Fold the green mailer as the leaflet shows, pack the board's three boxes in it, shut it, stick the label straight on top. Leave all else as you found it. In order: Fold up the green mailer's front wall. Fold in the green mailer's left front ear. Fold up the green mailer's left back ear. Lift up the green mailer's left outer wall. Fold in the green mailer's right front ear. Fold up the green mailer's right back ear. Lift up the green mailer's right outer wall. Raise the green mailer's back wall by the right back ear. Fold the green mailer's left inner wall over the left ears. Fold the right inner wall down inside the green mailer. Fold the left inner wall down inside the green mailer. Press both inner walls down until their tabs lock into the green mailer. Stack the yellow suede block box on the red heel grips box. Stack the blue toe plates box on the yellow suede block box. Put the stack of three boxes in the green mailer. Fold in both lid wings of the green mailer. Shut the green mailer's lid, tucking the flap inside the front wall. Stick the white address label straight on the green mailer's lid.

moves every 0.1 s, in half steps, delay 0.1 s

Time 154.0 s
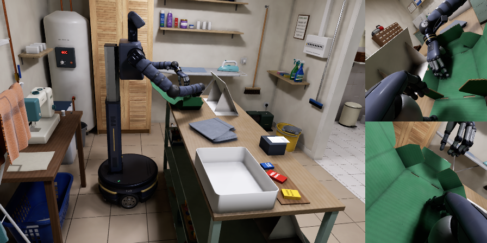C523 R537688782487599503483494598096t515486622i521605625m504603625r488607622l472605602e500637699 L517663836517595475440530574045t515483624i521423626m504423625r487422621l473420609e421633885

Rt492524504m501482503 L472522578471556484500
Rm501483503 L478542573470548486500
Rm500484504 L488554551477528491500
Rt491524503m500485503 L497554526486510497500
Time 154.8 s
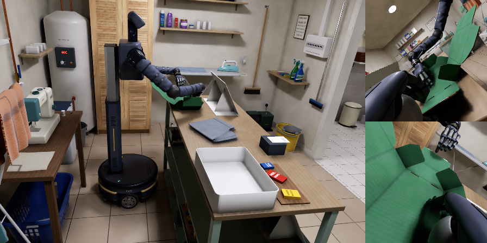C523 R537688782488599503483495598096t514488623i521605625m504603626r488607622l472605602e500637698 L508672854514582444482557580045t515483624i521423626m504423625r487422621l473420609e428638880

Rm500488503
Rm500489503
Rt494520504m500490503
Rt495519503m500491502
Rt496519503m499492502
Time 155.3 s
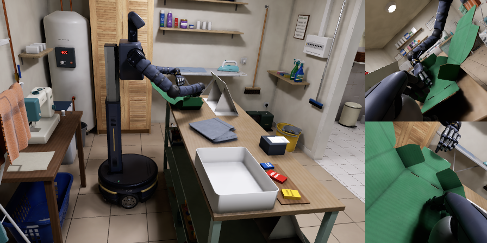C523 R537688782488599503483495598096t512491624i521605625m504602626r488607622l472605602e500637698 L508672854513582445481557580045t515483624i521423626m504423625r487422621l473420609e428638880

Rt496518503m499493502
Rt497517503m499494502 L508512500
Rt497516503 L507528495
Rt498515503m499495503 L505542493
Rm499496502 L504546491
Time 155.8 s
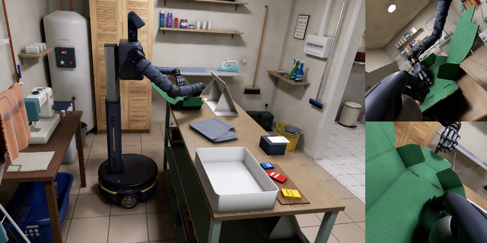C523 R537688782488599503483495598096t513491624i521605625m504603626r488607622l472605602e500637698 L508674854513582445481557580045t515483624i521423626m504423625r487422621l473420609e428639879

Rt498514502m499497502 L505542485
Rt499513503 L511536478
Rt499512503m499498502 L514528468498500502500
Rt500511503m499499502 L519522457494500501500
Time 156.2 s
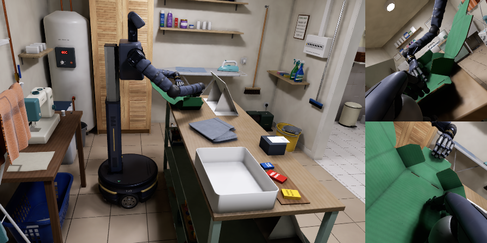C523 R537688782488599503482495598096t513491624i521605625m504603626r488607622l472605602e500636699 L508682850513582444481557580045t515483624i521423626m504423625r487422621l473420609e428642876

Rm499500501 L520514449490500498500
Rt500510502m499501502 L522508441488500498500e506518479
Rt500509502 L522504441488500498500e506516481
Rt500508502m499502502 L520504449492500498500
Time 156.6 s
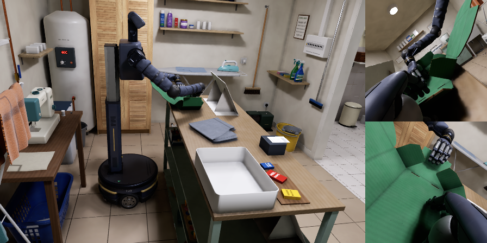C523 R537688782488599503482495598096t514491624i521605625m504603626r488607622l472605602e500636699 L511684839514578439482562576045t515483624i521423626m504423625r487422621l473420609e430646872

Rt501508502m498503502 L517504456494500501500
Rt501507501m498504501 L515504464t501499500
Rm498505501 L515494474502500500500
Rt502506501m498505500 L512484480510500502500
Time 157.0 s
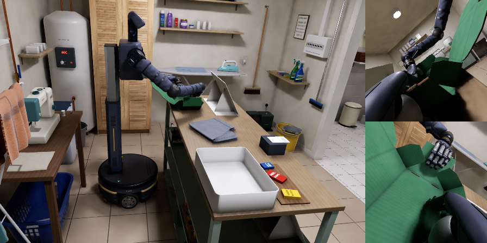C523 R537688782488599503482495598096t514491624i521605625m504603626r488607622l472605602e500636699 L513683829515575436483566573045t515483625i521423626m504423625r487422621l472420609e431649868

Rt502506502m498506501 L514478482517500505500
Rt502505502m498507501 L514472480521500508500
Rt503505502m498508501 L515470474523500509500t500498500
Rt503504501m498509500 L517472467527500507500
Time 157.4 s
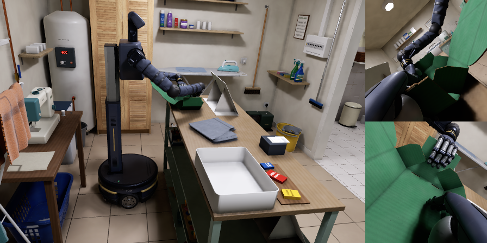C523 R537688782488599502482495598096t514491624i521605625m504603626r488607622l472605602e500636699 L514678825513583445481556581047t515485625i521423626m504423625r487422621l472420609e430647871

Rt503503501 L518476463527500507500t500497500
Rt503502501m498510500 L517484465521500506500
Rt503502500m498511499 L516494471515500505500t499495499
Rt503501500 L514500480509500504500
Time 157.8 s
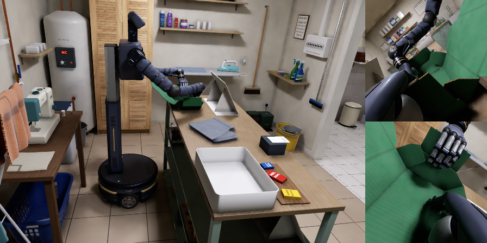C523 R537688782488599502482495598096t514491624i521605625m504603626r488607622l472605602e500636699 L515673817509592462479539590048t515486625i521423626m504423625r487422621l472420609e434643874

Rt503500500m497512499 L510504490t499493499
Rt503499500 L509504498502500500500
L506502509496500499500t499492499
Rt503500500 L500500529488500500500t499491499
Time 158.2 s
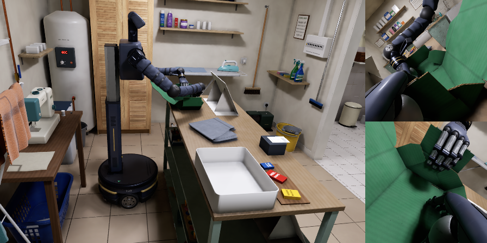C523 R537688782488599502481495598096t515489623i521605625m504611624r488607622l472605602e500636699 L516672815508594467479534592048t515486624i521423626m504423625r487422621l472420609e436643873

Rm499501501 L494490552482500498500
Rt503500500m499497501 L486472573482500497500
Rt504499500m499495502 L479450584486500497500e464468538
Rt505499500m500493502 L474432582t500499500
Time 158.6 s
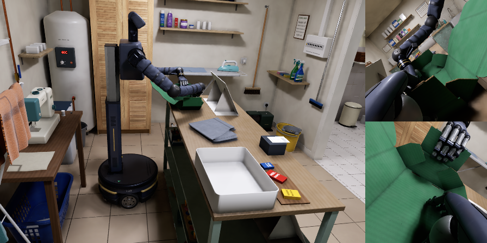C523 R537689782488599502481496598096t515488622i521605625m503615624r488607622l472605602e500636700 L514669825510590457480544587041t514479624i521423626m504423625r487422621l472420609e431642876

Rm500492503 L475432544506500501500t500502501
Rm500491503 L481454470526500501500t501504501
Rt504499499m500490503 L489484412537500499500t501504501
Rt504498499m500489504 L494512395537498499500
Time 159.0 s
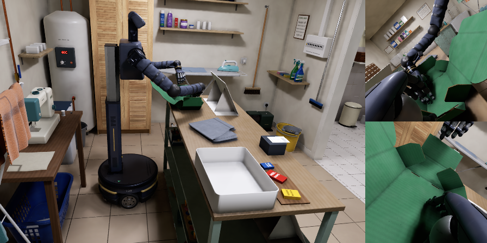C523 R537689783488599502481496598096t516486622i521605625m503613624r488607622l472605602e500636700 L507655832511592462480539590042t515481624i521423626m504423625r487422621l472420609e425633884

Rt503498499m500487504 L500532416527498499500
Rt500499499m500486504 L504544458513500498500
Rt502499499m500485503 L504540491
Rt500499500m501484504 L504524501
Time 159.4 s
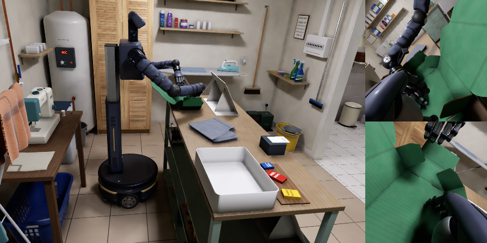C523 R537689783488599503481495598096t515485621i521605625m503613624r488607622l472605602e500636700 L506661817512598482479520596045t515483625i521423626m504423625r487422621l472420609e430635882

Rt503500501m501483504 L506508501500500502500
Rt502503502m501482504
Rt499505502m501481504
Rt502506502m501480503
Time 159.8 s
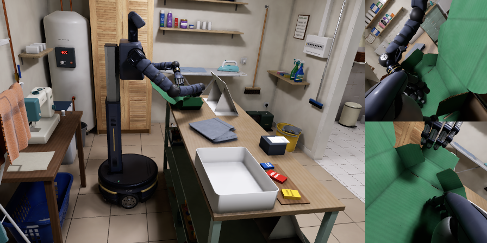C523 R537689783488599503481495598096t516481620i521605625m503612624r488607622l472605602e500637700 L506663817512598482479521596045t515483625i521423626m504423625r487422621l472420609e429636882

Rt502507502m501479503
Rt504508503m501477504 L505502495
Rt503509503m501476504
Rt502510503m501474503
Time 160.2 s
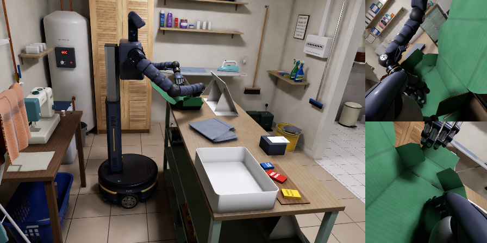C523 R537689783488599502482496598096t516482620i521605625m504613624r488607622l472605602e500636700 L506663816512598482479521596045t515483625i521423626m504423625r487422621l472420609e429636882

Rt502511503m501473503
Rt502511503m501473503
Rt502512503m500473503
Rt501513504m500474503
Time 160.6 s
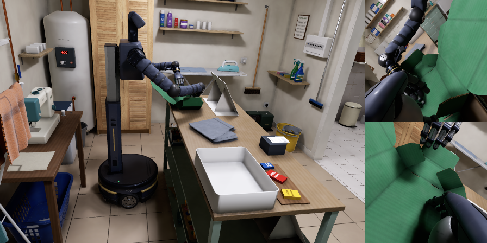C523 R537689783488599502481495598096t517483621i521605625m505609624r488607622l472605602e500636700 L505663816512598482480521596045t515483625i521423626m504423625r487422621l472420609e429636882

Rt501514504m500475503
Rt501516504
Rt501517505m500481503
Rt501518505m500482503
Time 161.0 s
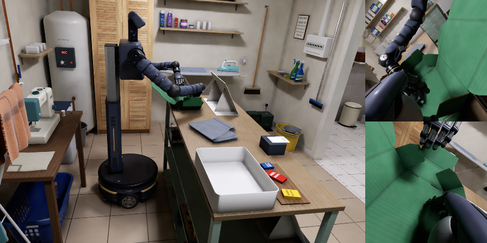C523 R537688783488599504482494598096t517484621i521605625m504602625r488607622l472605602e500636699 L505663816512598482480521596045t515483625i521423626m504423625r487422621l472420609e429636882

Rt501519505m500482503
Rt501519504m500483503 Lt500498500i500502500m500501500l500501500
Rt501519504m500484503 L506506501t500494500i500506500m500505500r500505500l500506500
Rt501520504 L508510502m500505500
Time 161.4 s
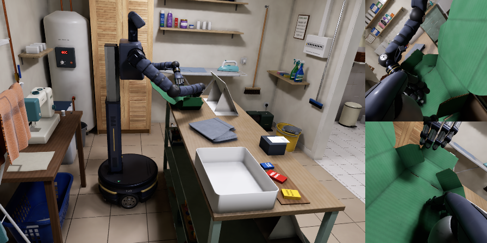C523 R537688782488599504482494598096t517486622i521605625m504603626r488607622l472605602e500636699 L505663816512598482480521596043t515482625i521425626m504424625r487423621l472421609e429636882

Rm500485503 L507518504t500494500i500506500m500505500r500505500l500506500
Rt500520505 L507524504t500495500i500506500m500505500r500504500l500505500
Rt500520504m500485502 L506528503t500494500i500506500m500505500r500504500l500505500
Rm500485503 L506528503t500494500i500506500m500505500r500504500l500505500
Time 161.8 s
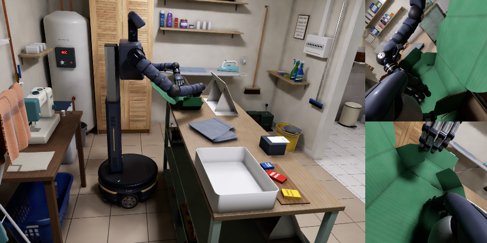C523 R537688782488599504482494598096t517487623i521605625m504604626r488607622l472605602e500636699 L505666816512598482479520596028t515475625i521433626m504431625r487429621l472429609e428637881

Rm500486503 L506528503t500494500i500506500m500505500r500504500l500505500
Rt500519504 L507526504t500495500i500507500m500505500r500504500l500505500
Rt499518504m500487503 L508526502t500494500i500507500m500505500r500504500l500505500
Rt499516503m500487502 L506526501t500494500i500507500m500506500r500504500l500505500
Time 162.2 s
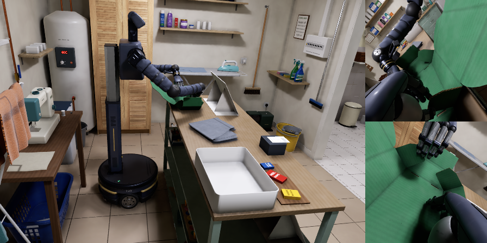C523 R537688782488599503482495598096t516487623i521605625m504605626r488607622l472605602e500636699 L505671817512598482479520596014t516468625i521441626m504437626r487434621l472436609e427638880

Rt499515503 L506522501t499494500i500507500m500506500r500504500l500505500
Rt499514503m500488502 L508518502t499494499i500506499m500506499r500504500l500505500
Rt499514503 L509512498i500504499m500506500r500504500l500505500
Rt498513503m501489503 L510508492t500499499m500505500r500504500l500505500
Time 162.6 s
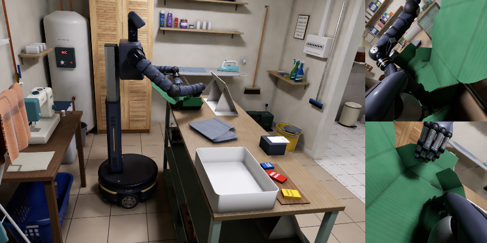C523 R537688782488599503482495598096t516486622i521605625m504604625r488607622l472605602e500636699 L505675816512598482479521596001t515462625i521447626m504444625r487440621l472442609e426639879

Rt498512503m501490503 L509506487t501497499i500504499m500499500r500506500l501506500
Rt498511502 L509506487t501489497i499508498m500500499r500511500l501506500
Rt498510502m500491503 L508506491t502481494i499511496m500502498
Rt497509501 Lt503478491i498514494m500505497
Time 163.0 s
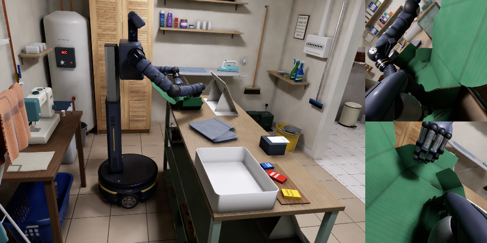C523 R537688782488599503482495598096t516486622i521605625m504604625r488607622l472605602e500636699 L506675814512598482479521596000t514461625i521447626m504446625r487449622l473449609e428640878

Rt497507501m500492503 Li499513495m500504498l500501500
Rt497506500 Li499512495m500502499
L508506500
Rm501492503
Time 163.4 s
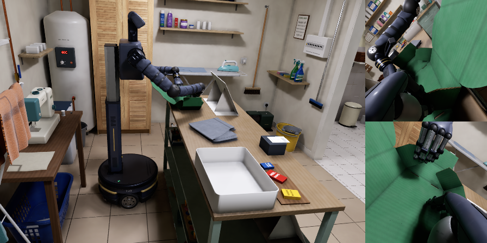C523 R537688782488599503482495598096t516486622i521605625m504605626r488607622l472605602e500636699 L506675814512598482479520596000t514461625i521448626m504447624r487452621l473451609e428640878

Rt497507501m501492502
Rm501493502
hold
Rt497507502
hold
Rt496507502m500494503 L514508501497502504500
L520512502496502507500
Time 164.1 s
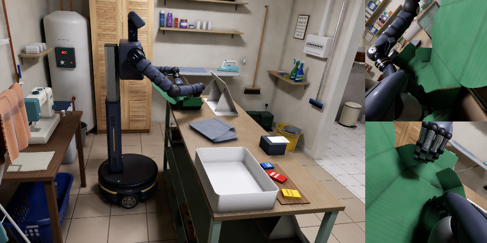C523 R537688782488599503483495598096t515486621i521605625m504604625r488607622l472605602e500636699 L506675814512598482479520596000t514461625i521448626m504447624r487452621l473451609e428640878

L527516505496500509500
Rm501496502 L535522507495500513500
Rt497507501 L537528507495500515500
Rm501497503 L535532507495500515500
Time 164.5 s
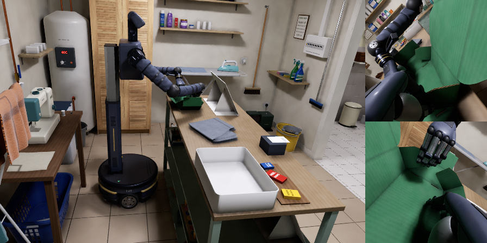C523 R537688782488599503483495598096t515486622i521605625m504604625r488607622l472605602e500636699 L510677814506598481478520595000t516462625i521448626m504447624r487452621l473451609e433641876

Rm501497503 L529534506495502513500
L526534505495502513500
L519534506496500511500t498478491
Rm501496502 L516534503496500509500
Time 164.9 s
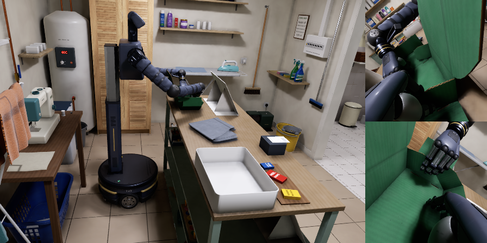C523 R537688782488599503483495598096t515487622i521605625m504606626r488607622l472605602e500636699 L515681815495597478476520595000t518462625i520448626m504447624r487452621l473451609e441642872

L511542504499500504500
L508550502500500498500
L504552501t496478491
Rm500497502 L502552502t500478491m501503499
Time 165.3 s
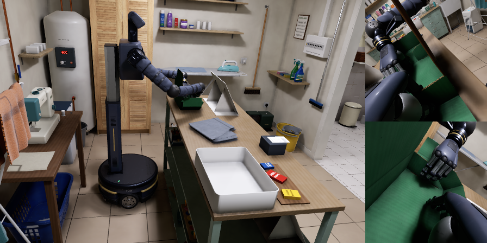C523 R537688782488599503483495598096t515487622i521605625m504606626r488607622l472605602e500636699 L517686816492597477475520595000t518461625i520448626m504447624r487452621l473451609e443643869

Rt497505501 L502554502
R497548493 L504554503
R497530493m502497501 L504552503498500508500
R499502494t499505501 L504550501497500514500
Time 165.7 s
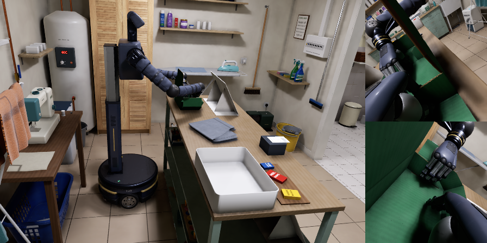C523 R537688781489599503483495598096t513487622i521605625m502606626r488607622l472605602e500636699 L517687816494597477475520595000t518460624i521447626m504447625r487452621l473451609e443644869

R504460499t501504501m503496501 L504550501497500516500
R510414502m503496501 L504548501495500513500
R512390502t503498501m500501500
R513392498500500502500t502496501m499503499
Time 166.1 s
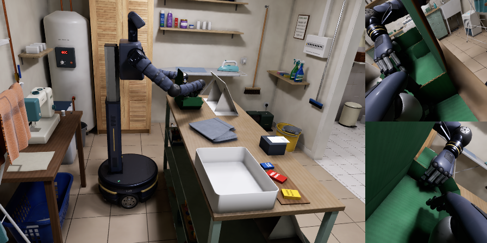C523 R536679781486599501482497598096t512492623i521605625m505603627r488607622l472605602e502634697 L517687816487596476474520594000t518459623i521447626m505446625r487453621l473451609e445643868

R515396485504504503500
R514406460508508502500t501498500e508468447
R514434419516516501500
R513464384524524501500
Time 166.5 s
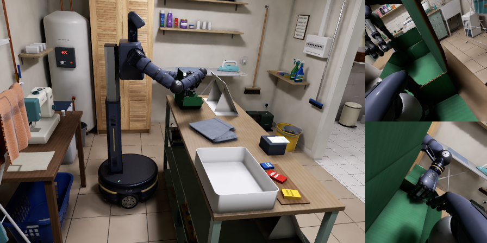C523 R537655777487599504485494599096t514488623i521605625m504606626r488607622l472605602e505626690 L517687816487596475475521594000t518459623i521447626m505446625r487453621l473451609e445644868

R512480368529528500500
R515484371526530501500
R530494388520538510500
R548508414513548519500
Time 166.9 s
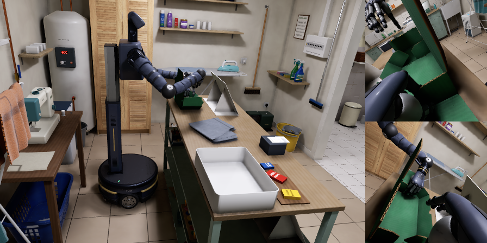C523 R538647750491596525504475597096t515487623i521605625m504606626r488607622l472605602e491627663 L517687816487596476475521595000t518459624i521447626m505446625r487453621l473451609e445644868

R567524452501554527500
R576534484491556535500
R579538501488556538500e528488522
R576538507489552537500
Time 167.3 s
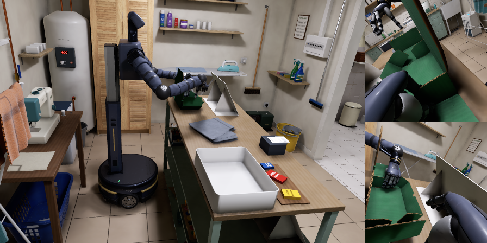C523 R548650738485593533545477586096t515487623i521605625m504606626r488607622l472605602e486626656 L517687816487596476475521594000t518459623i521447626m505446625r487453621l473451609e445644868

R564532506490542529500
R548526505492530519500
R530516504494516509500
R516510503497506504500
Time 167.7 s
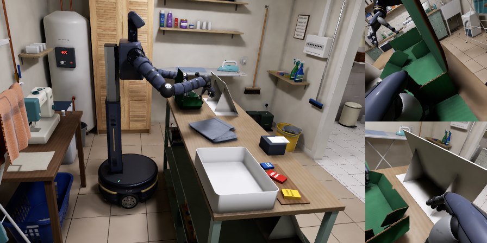C523 R560655739476591533573495568096t515487623i521605625m504606626r488607622l472605602e491625661 L517687816487596475475521594000t518459623i521447626m505446625r487453621l473451609e445643868

hold
hold
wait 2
R512510502
R514510503
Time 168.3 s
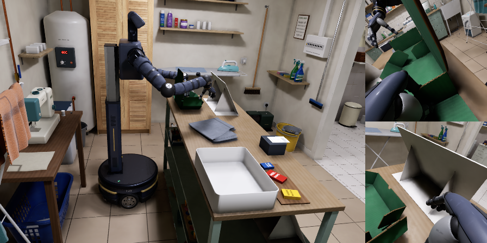C523 R560655739476591533575496566096t515487623i521605625m504606626r488607622l472605602e492624661 L517687816487596475475521594000t518459623i521447626m505446625r487453621l473451609e445643868

R514510503
hold
hold
R511542516495488503500
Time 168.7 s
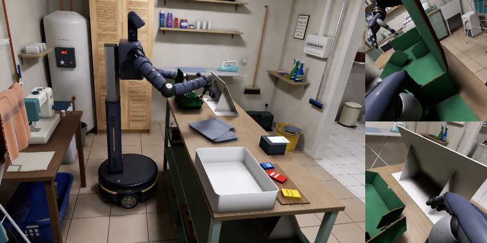C523 R561656739476591533575496566096t515487623i521605625m504606626r488607622l472605602e492625662 L517687816487596475475521594000t518459623i521447626m505446625r487453621l473451609e445643868

R515576529493476505500
R517584536492472509500
R518574534492472509500
R513564539494470511500
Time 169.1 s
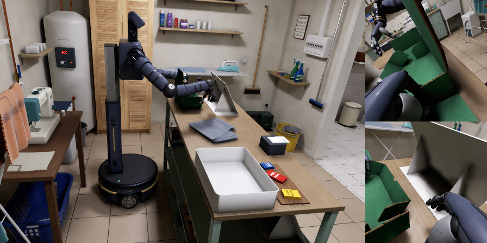C523 R562667743469591526565501576096t515487623i521605625m504606626r488607622l472605602e496628671 L517687816487596475475521594000t518459623i521447626m505446625r487453621l473451609e445643868

R509554547498472512500
R504542552500478510500
R497530548502484509500
R491516533
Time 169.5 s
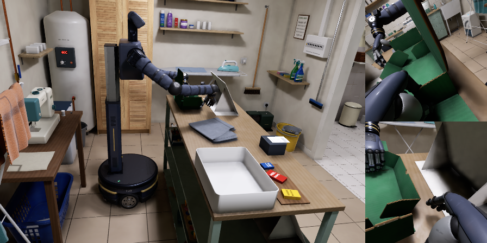C523 R561678752458589516548507588096t515487623i521605625m504606626r488607622l472605602e503628688 L517687816487596475475521594000t518459623i521447626m505446625r487453621l473451609e445643868

R485508513502498502500
R478500498502500500500
R473496493504500499500
R471498492505502495500
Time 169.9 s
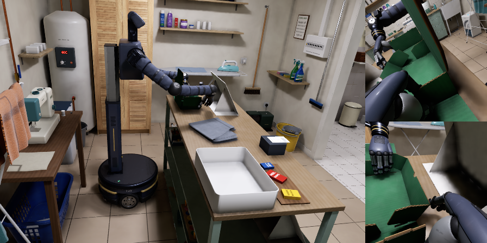C523 R556678756456588516544506590096t515487623i521605625m504606626r488607622l472605602e502630688 L517687816487596475475521594000t518459623i521447626m505446625r487453621l473451609e445643868

R473502493503502494500e474510448 L502546500498500508500
R484504497 L504546501496498520500
R500506500500500500500 L508546502493498533500
L509546504492498541500
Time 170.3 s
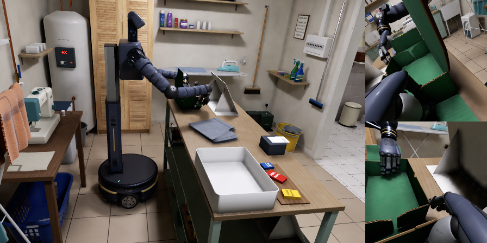C523 R550677754460590519545502589096t515487623i521606624m504606626r488607622l472605602e497632678 L517687816483595475474521594000t518460624i521447626m505447625r487453620l473451609e447643867

Ri501500500 L507546505492498541500
L502546509496498530500
hold
hold
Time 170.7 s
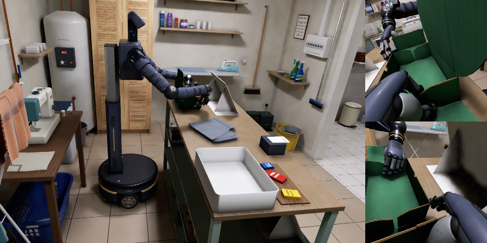C523 R550677753460590519546502589096t515488623i521607624m504606626r488607622l472605602e497633678 L518687815466589471472520594000t519462625i521449626m505448624r489458616l473451609e455642862

R500500510490512498500
R491496513481524494500i501499501
R486496518475528493500
R488496522474528495500
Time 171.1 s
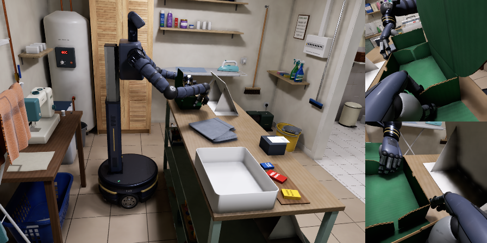C523 R548676754463592516553507584096t515488623i520607624m504606626r488607622l472605602e495632675 L518687815466590471472520594000t519462625i521449626m505448624r489458616l473451609e455642862

R491496527474528495500i502498501
R490496531477526493500
R493498533483516495500i503497501
R495502534490506500500t503501500i502497501
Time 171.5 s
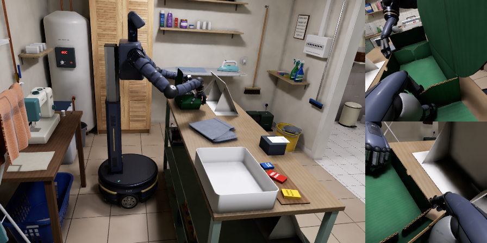C523 R545674757471595506570517569096t512487623i521607624m504606626r488607622l472605602e497630674 L518687815466590471472520594000t519463625i521449626m505448624r489458616l473451609e455642862

R502500531492502511500t504501501
R506494532490500518500t505501501
R508488534488500522500t506501501
R507484538488500520500t506501501
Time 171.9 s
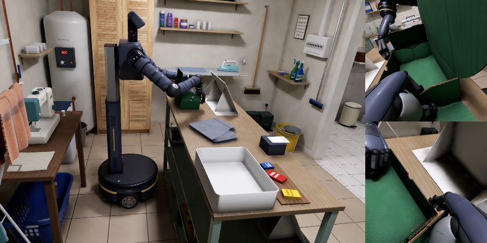C523 R544672762465594500571526565096t512487623i522605624m504606626r488607622l472605602e500629680 L518687815466590472472519594000t519463625i521449626m505448624r489458616l472451609e455642862

R505490548491498517500
R501500557494498511500
R496510560497500504500
R493516556501500496500t503503501
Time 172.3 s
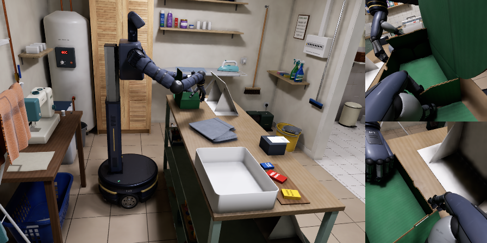C523 R543669770455589494567538564096t516486622i522606624m504606626r488607622l472605602e506626692 L518687815466590471472520594000t519463625i521449626m505448624r489458616l472451609e455642862

R494520542503500486500i500499500
R495522526505500483500t503504502
R501516504505500485500t502505502
R506510489502500488500i501497501
